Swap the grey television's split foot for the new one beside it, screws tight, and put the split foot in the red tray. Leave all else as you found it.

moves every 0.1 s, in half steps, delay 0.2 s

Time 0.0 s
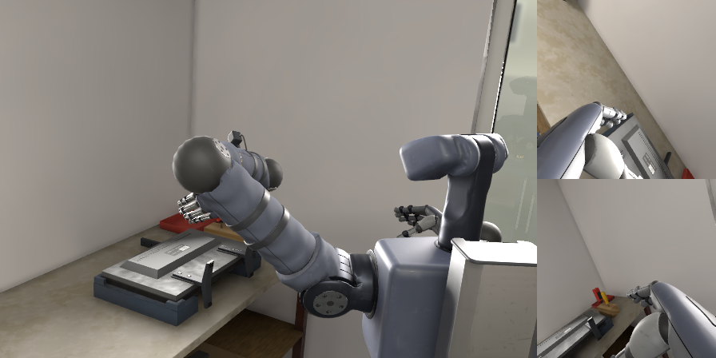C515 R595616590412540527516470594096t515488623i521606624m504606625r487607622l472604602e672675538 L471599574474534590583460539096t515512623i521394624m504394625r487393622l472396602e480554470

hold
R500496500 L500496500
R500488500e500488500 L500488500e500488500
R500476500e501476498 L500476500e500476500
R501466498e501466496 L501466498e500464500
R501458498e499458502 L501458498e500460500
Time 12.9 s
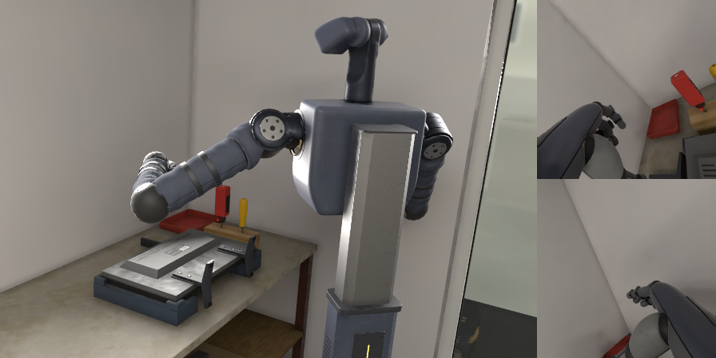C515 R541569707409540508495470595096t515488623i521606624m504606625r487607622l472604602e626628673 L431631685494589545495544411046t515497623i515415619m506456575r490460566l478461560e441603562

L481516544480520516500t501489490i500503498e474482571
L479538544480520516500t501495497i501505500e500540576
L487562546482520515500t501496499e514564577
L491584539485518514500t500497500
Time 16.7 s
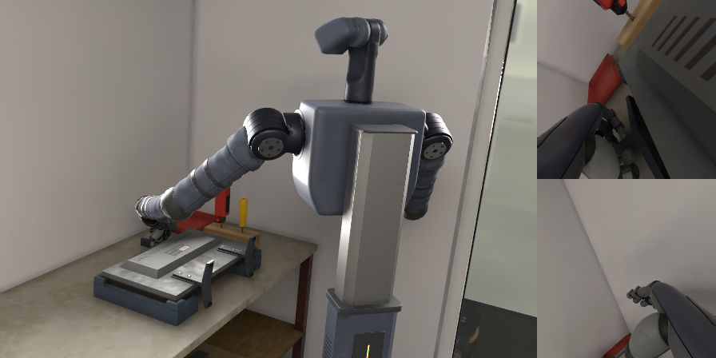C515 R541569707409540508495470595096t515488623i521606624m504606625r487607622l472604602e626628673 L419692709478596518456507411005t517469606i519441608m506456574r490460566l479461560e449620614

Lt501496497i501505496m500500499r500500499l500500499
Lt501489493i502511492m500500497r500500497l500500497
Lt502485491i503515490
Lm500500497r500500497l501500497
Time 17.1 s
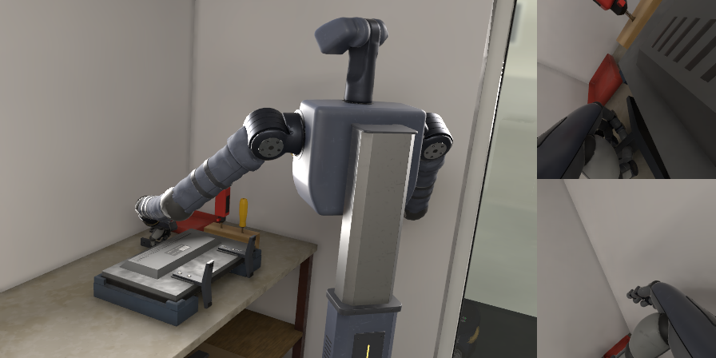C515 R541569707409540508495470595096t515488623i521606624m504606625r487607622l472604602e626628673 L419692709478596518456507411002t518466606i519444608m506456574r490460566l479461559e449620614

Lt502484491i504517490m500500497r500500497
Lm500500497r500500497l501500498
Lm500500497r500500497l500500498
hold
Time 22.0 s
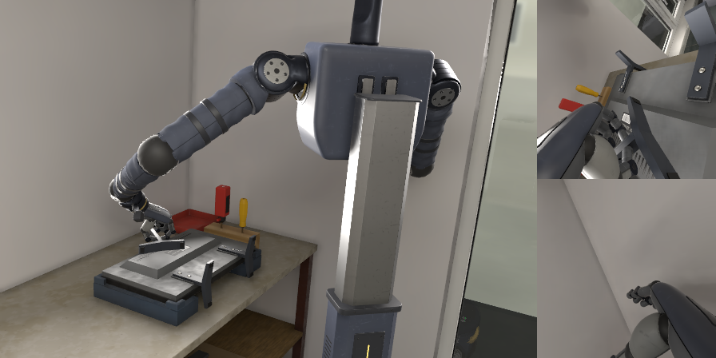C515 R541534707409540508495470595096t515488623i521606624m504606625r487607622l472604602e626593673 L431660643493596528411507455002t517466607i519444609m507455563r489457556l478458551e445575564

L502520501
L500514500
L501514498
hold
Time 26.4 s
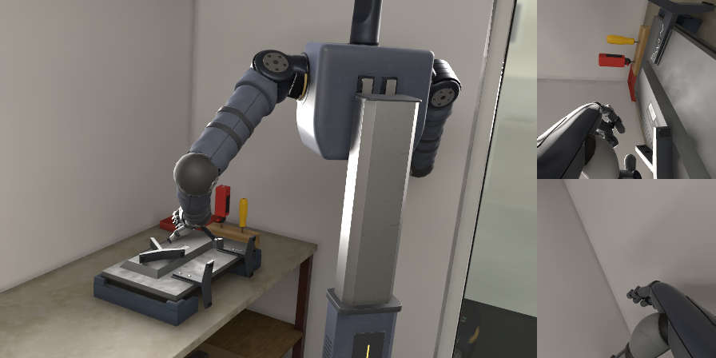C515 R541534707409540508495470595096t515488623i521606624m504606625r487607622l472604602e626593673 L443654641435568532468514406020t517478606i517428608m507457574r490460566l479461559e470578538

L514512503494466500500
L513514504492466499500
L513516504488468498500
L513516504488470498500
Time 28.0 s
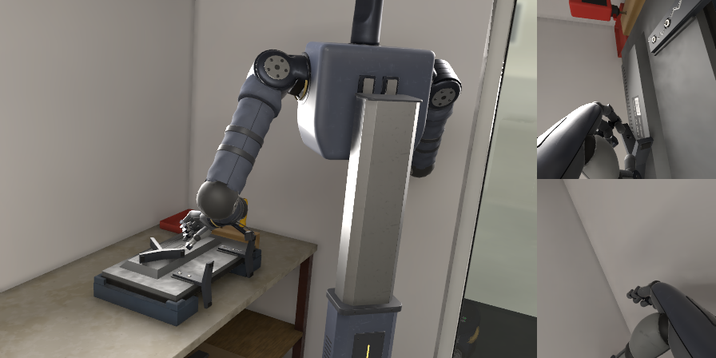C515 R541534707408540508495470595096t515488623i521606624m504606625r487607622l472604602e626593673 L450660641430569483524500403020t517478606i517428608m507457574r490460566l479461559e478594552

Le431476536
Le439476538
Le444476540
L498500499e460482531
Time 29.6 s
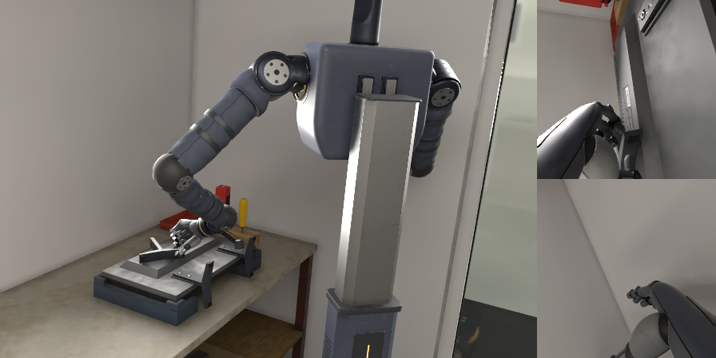C515 R541534707409540508495470595096t515488623i521606624m504606625r487607622l472604602e626593673 L443667639430569483524500403020t517478606i517428608m507457574r490460566l479461559e453585565

hold
Lt500496500i500504500
Lt500495500i500505500
Li500505500
Li501505500
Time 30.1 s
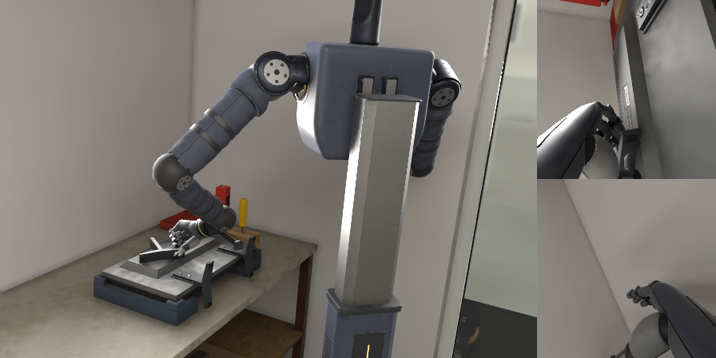C515 R541534707409540508495470595096t515488623i521606624m504606625r487607622l472604602e626593673 L443667639430569483524500403019t517477606i517429608m507457574r490460566l479461559e453585565

Lt500499500i501505500
Lt500498500i500505500
Lt500497500i500505500
Lt500496500i500505500
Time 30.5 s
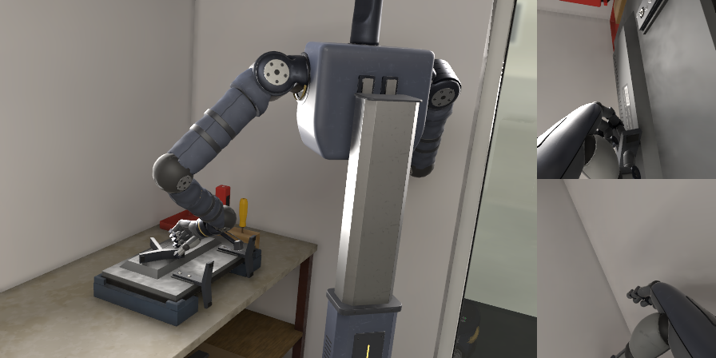C515 R541534707409540508495470595096t515488623i521606624m504606625r487607622l472604602e626593673 L443667639430569483524500403011t517472606i518436608m507457574r490460566l479461559e453585565

Lt500496500i500505500
Lt500496500i500505500
Lt500497500i500505500
Lt500499500i500501500
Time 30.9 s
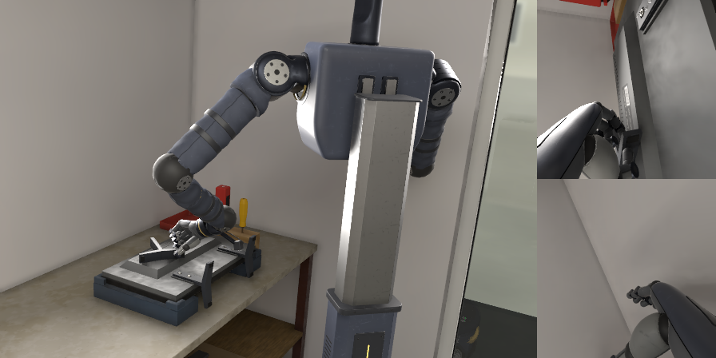C515 R541534707409540508495470595096t515488623i521606624m504606625r487607622l472604602e626593673 L443667639430569483524500403003t517468607i518443608m507457574r490460566l479461559e453585565

Lt501495497i501506496m500500499r500500499l500500499
Lt502489493i503511492m500500497r500500497l501500497
Lt502484490i503515489
Lm500500497r500500497l501499497
Lt502483490i504517489m500500497r500500497l501499497
Lm500500497
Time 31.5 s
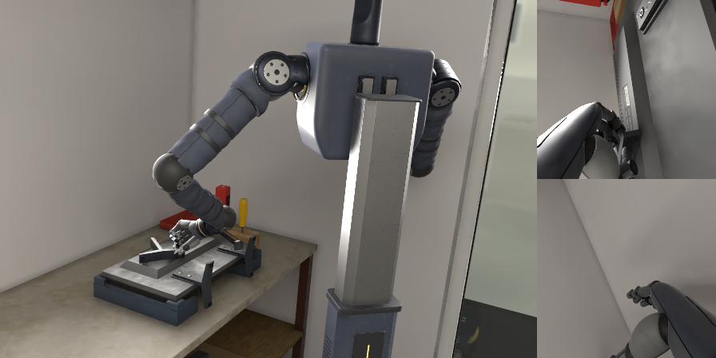C515 R541534707409540508495470595096t515488623i521606624m504606625r487607622l472604602e626593673 L443667639430569483524500403001t518466606i519444608m507457571r490460563l479461557e453585565

Lm500500497r500500497l500500498
L500496500500498500500
L500470500m500500497r500499497l500500498
L504446499503500497500
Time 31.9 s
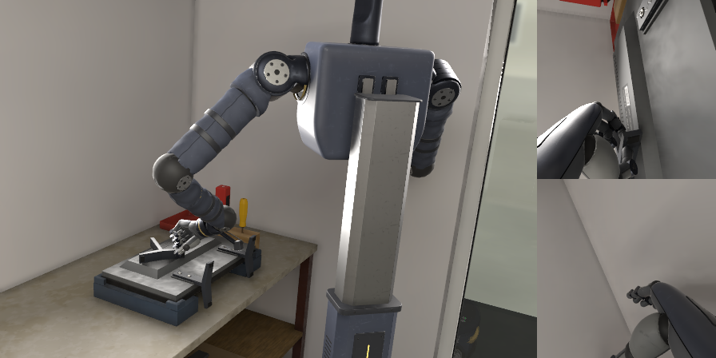C515 R541534707409540508495470595096t515488623i521606624m504606625r487607622l472604602e626593673 L443667639430569483524500403000t518466607i519445608m507457568r490460560l479460554e453585565

L515442499510496489500
L528454499517492480500m500499498r500499499l500499499
L534466501522490478500
L535476501523488476500
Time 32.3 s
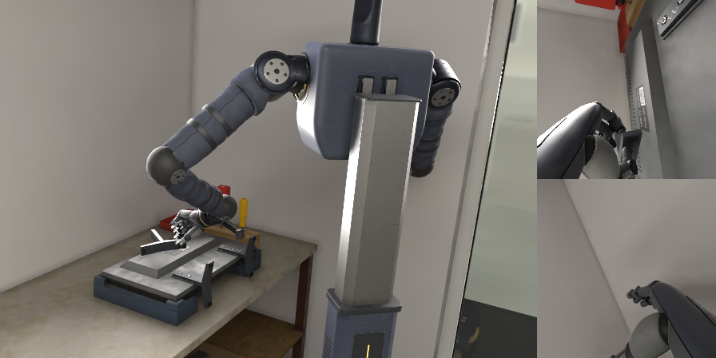C515 R541534707409540508495470595096t515488623i521606624m504606625r487607622l472604602e626593673 L444660639432571483525501403000t517466607i519445609m507457565r490459558l479460552e449580563

L535480501523488476500i504517488m500499499r500499499l500499499
L536482499523490476500
L536482499525490477500
L534482499525488477500
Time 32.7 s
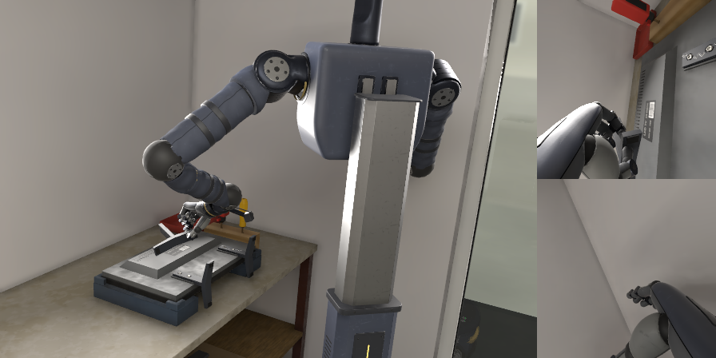C515 R541534707409540508495470595096t515488623i521606624m504606625r487607622l472604602e626593673 L453653639449586493535513407001t518466607i519445609m507455563r490458557l478459551e449576559

L536482499523488474500
L536482499523490474500
L536484499525490477500
L535484497525490477500
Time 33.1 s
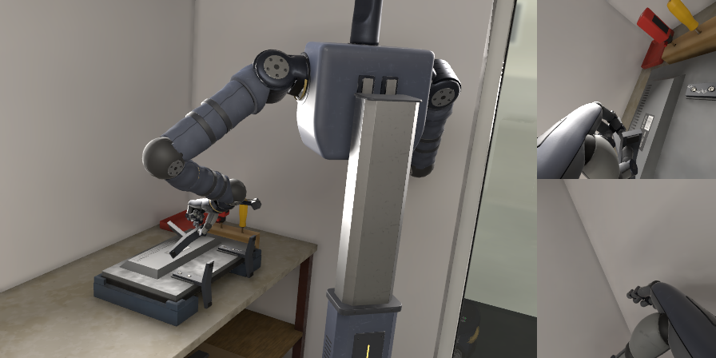C515 R541534707409540508495470595096t515488623i521606624m504606625r487607622l472604602e626593673 L461649640466594505546522414002t518466607i519445609m507455563r490458556l478458551e450573554

L535484497523490476500
L536484499523490474500
L536484499523488474500
L536484499523488476500
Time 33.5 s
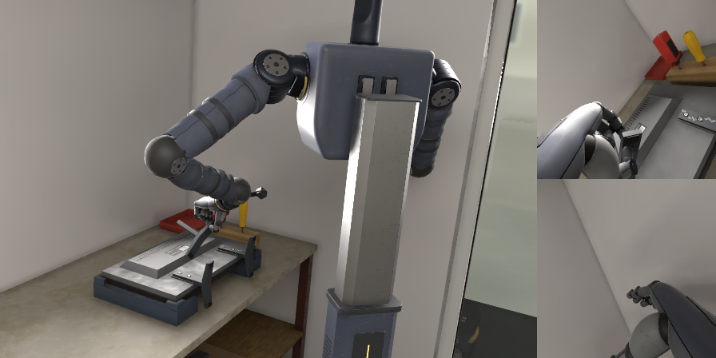C515 R541534707409540508495470595096t515488623i521606624m504606625r487607622l472604602e626593673 L468646640480596519556527421002t518466607i519445609m507455563r490458556l478458551e452571549

L536484499525490477500
L537484498525490477500
L537486498523490474500
L536488499523490474500
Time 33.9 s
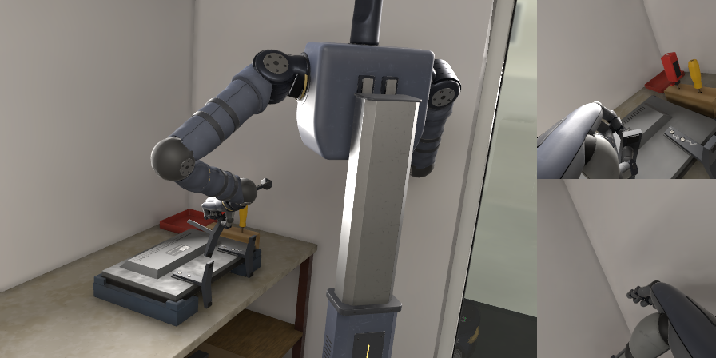C515 R541534707409540508495470595096t515488623i521606624m504606625r487607622l472604602e626593673 L477642641496594535567528432001t518466607i519445609m507455563r490458556l478458551e457571544

L534502501525490477500
L529520501525490477500
L521552505522490478500
L512580508520492479500
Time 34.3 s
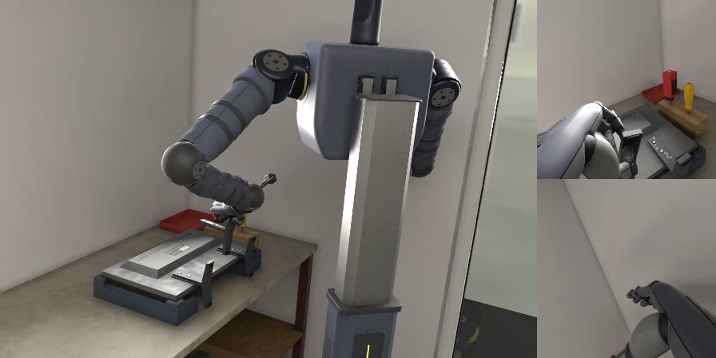C515 R541534707409540508495470595096t515488623i521606624m504606625r487607622l472604602e626593673 L486640641511584554579526444001t518466607i519445609m507455563r490458556l478458551e464573538

L506580508514494484500
L502564507510494489500
L501536504
L502510501501500498500
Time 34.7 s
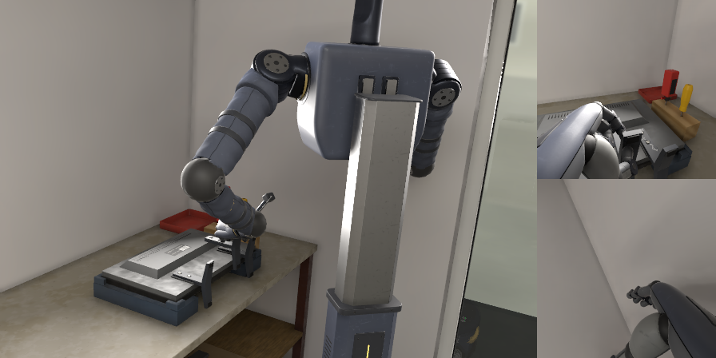C515 R541534707409540508495470595096t515488623i521606624m504606625r487607622l472604602e626593673 L490654643519572566585522453001t518466607i519445609m507455562r490458556l478458551e474581539

hold
hold
L490514505500498500500
L484528509501496503500
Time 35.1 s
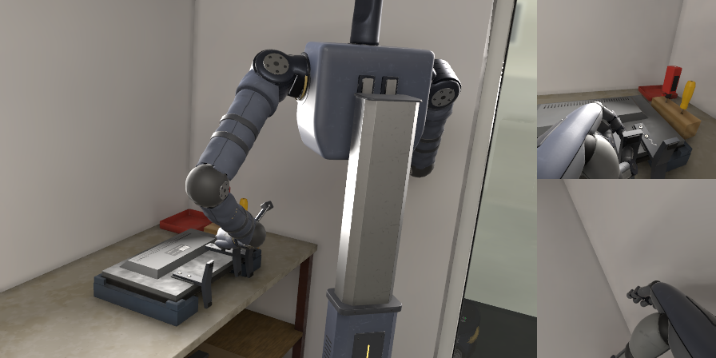C515 R541534707409540508495470595096t515488623i521606624m504606625r487607622l472604602e626593673 L490658644520570568586520454001t518466607i519445609m507455562r490458556l478458551e476584541

L489528509
L494520504
L497516501
L498514499
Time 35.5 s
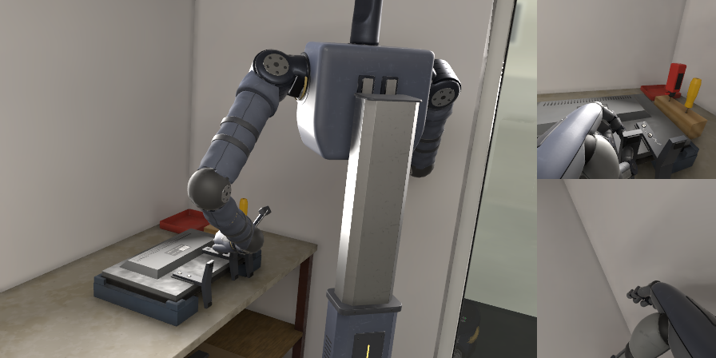C515 R541534707409540508495470595096t515488623i521606624m504606625r487607622l472604602e626593673 L488663645518570569587521456001t518466607i519445609m507455562r490458556l478458551e477587543

hold
L500502500
hold
hold
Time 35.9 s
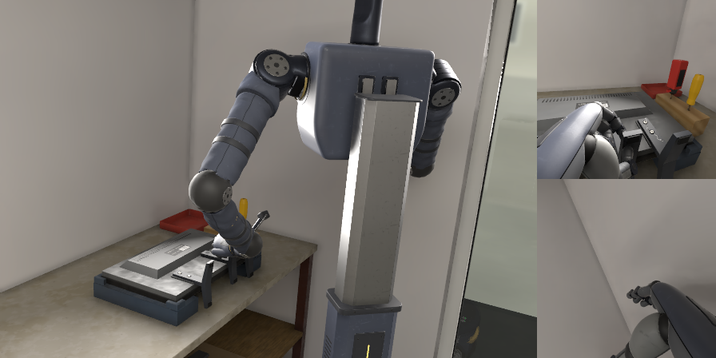C515 R541534707409540508495470595096t515488623i521606624m504606625r487607622l472604602e626593673 L487665645518570569587521456002t518466607i519445609m507455562r490458556l478458551e477588545

Lt501487493i503514491
Lt500495498i501505497
Lt500501500i500499500
Lt500503500i500498500
Lt500504502i499496500
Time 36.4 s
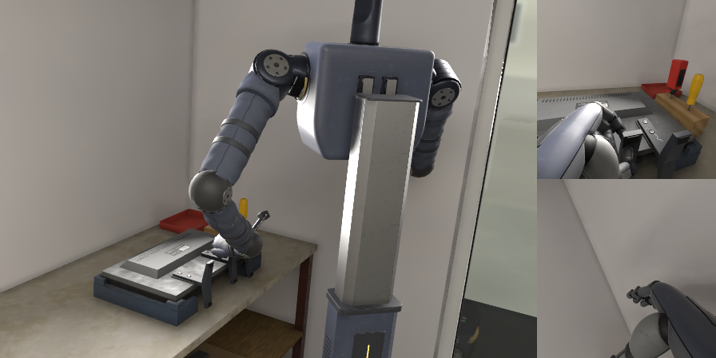C515 R541534707409540508495470595096t515488623i521606624m504606625r487607622l472604602e626593673 L487666645518570569587521456002t517466607i519445609m507455562r490458556l478458551e477588545

Lt500505501i499496500
Lt500509500i499489499m500501505r500500503l500501504
Lt500505499m500502507r500501504l500501503
Lm500502507r500500505l501502505
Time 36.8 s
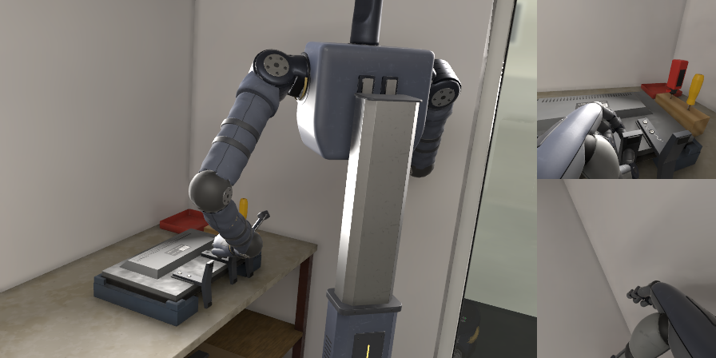C515 R541534707409540508495470595096t515488623i521606624m504606625r487607622l472604602e626593673 L487665645518570569587521456008t517470608i518441609m507455562r490458556l478458551e477588545

Lt500499499m499500506r500501505l500500503
Lm499500505r500500503l500500503
Lr500500502l500500502
Lr500500502
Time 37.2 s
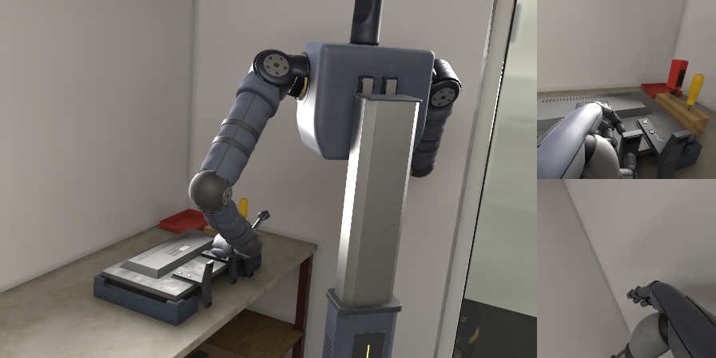C515 R541534707409540508495470595096t515488623i521606624m504606625r487607622l472604602e626593673 L487665645518570569587521456016t517475607i517432608m507457571r490458562l478460556e477588545

Ll501500501
Ll501500501
L501496498r500501501
L497474489l500501501
L493448483
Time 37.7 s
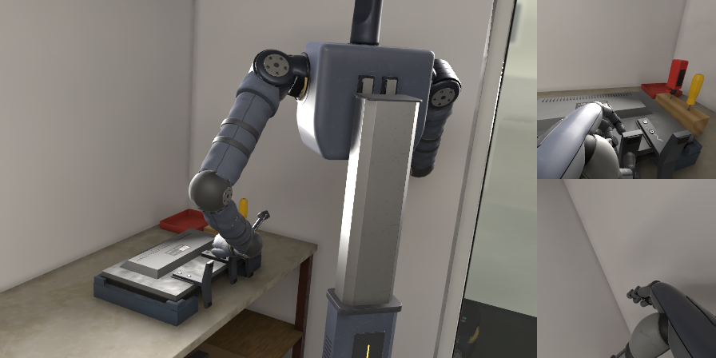C515 R541534707409540508495470595096t515488623i521606624m504606625r487607622l472604602e626593673 L487665645518570569587521456016t517475606i517431608m506457574r490459565l479460558e477588545

L491432490502508501500
L490426505505520504500
L489438526506528506500
L490454543508530509500
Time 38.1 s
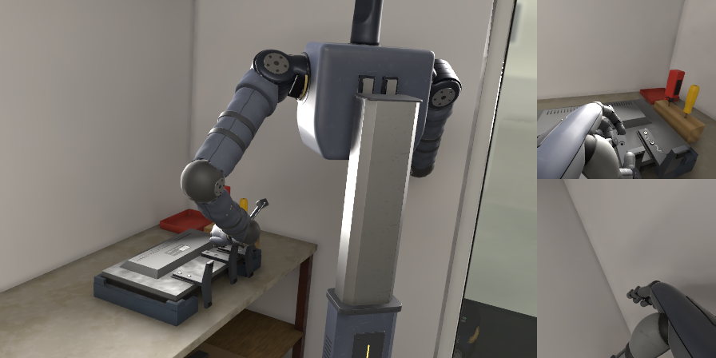C515 R541534707408540508495470595096t515488623i521606624m504606625r487607622l472604602e626593673 L486654643520570569585522452016t517475606i517431608m506457574r490460566l479461559e473581540

L490464547507532511500
L492468544505534510500
L491472539503534511500
L492474537502532513500
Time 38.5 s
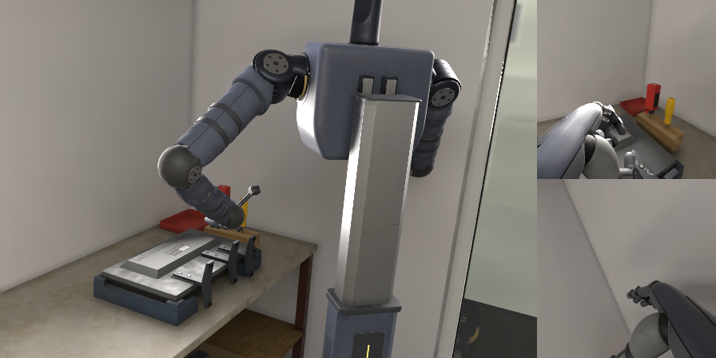C515 R541534707409540508495470595096t515488623i521606624m504606625r487607622l472604602e626593673 L484644652531569566569531435016t517475606i517431608m506457574r490460566l479461559e460575544

L494476538501532515500
L493476540501532515500
L493476540499532515500
L494478538499530516500
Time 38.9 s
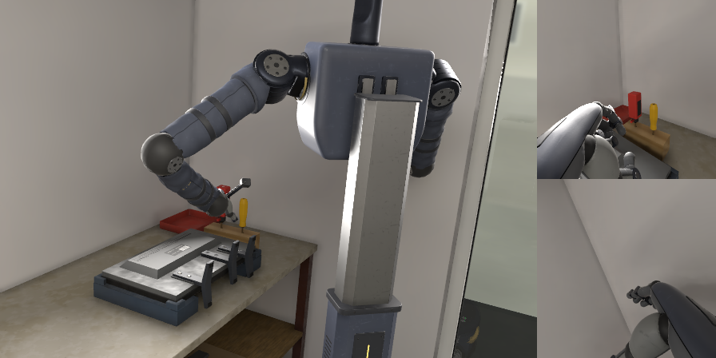C515 R541534707409540508495470595096t515488623i521606624m504606625r487607622l472604602e626593673 L483638660539572557548537420016t517475606i517431608m506457574r490460566l479461559e449571552

L495478539499530516500
L495478540499530516500
L493476546498530518500
L492474554497530520500
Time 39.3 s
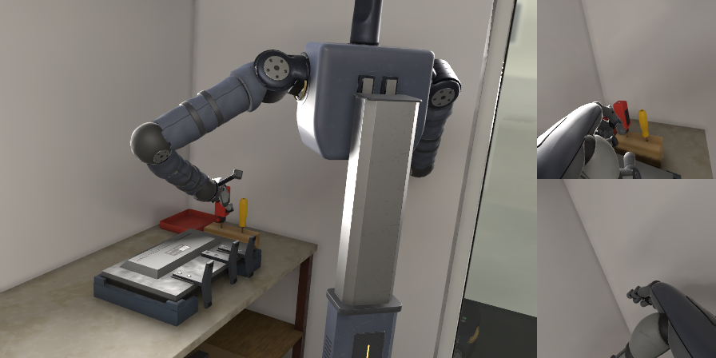C515 R541534707409540508495470595096t515488623i521606624m504606625r487607622l472604602e626593673 L482634667542577548526541413016t517475606i517431608m506457574r490460566l479461559e442567560

L492472569497528520500
L489470583497526520500e506540553
L488472593494524523500e511550569
L486476597492524525500e508544589
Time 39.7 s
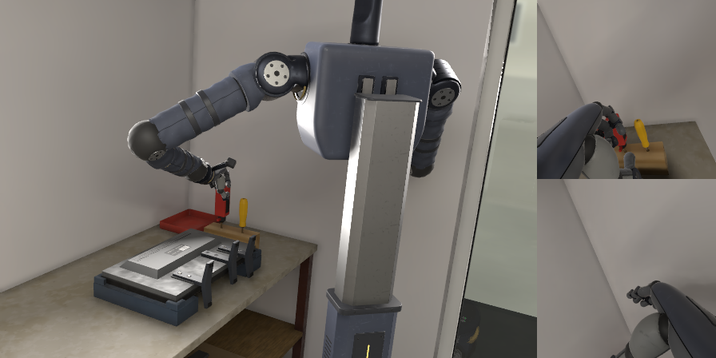C515 R541534707409540508495470595096t515488623i521606624m504606625r487607622l472604602e626593673 L480629681540584536497541409016t517475606i517431608m506457574r490460566l479461559e438568570

L488484599489520526500e509534604
L490490598485518527500
L490496592483514526500
L491500583482510528500
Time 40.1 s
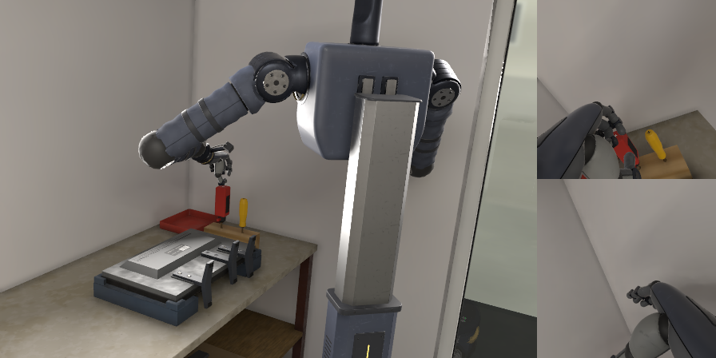C515 R541534707409540508496470595096t515488623i521606624m504606625r487607622l472604602e626593673 L477625702528593524474531409016t517475606i517431608m506457574r490460566l479461559e440577589

L493506576480508527500
L494506568481506525500
L496506556484504522500
L497506541487502519500
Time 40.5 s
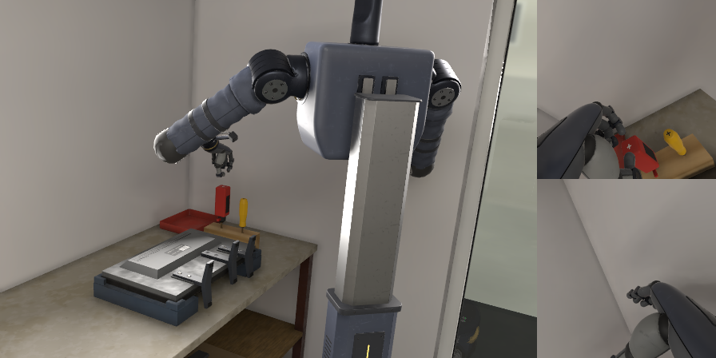C515 R541534707409540508496470595096t515488623i521606624m504606625r487607622l472604602e626593673 L474626718513599510464514408016t517475606i517431608m506457574r490460566l479461559e444579613

L499502521494502511500
hold
L499500497
hold
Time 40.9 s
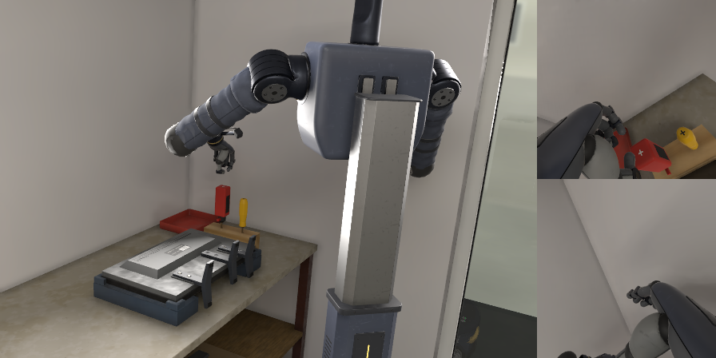C515 R541534707409540508495470595096t515488623i521606624m504606625r487607622l472604602e626593673 L473627727500600500460500408016t517475606i517431608m506457574r490460566l479461559e449578627

hold
Lt500502504i499496506m500500504r500501501
Lt500512514i499485515m499495522r499502514l501502505
Lt502525517i501472516m498473543r498489539l501499526
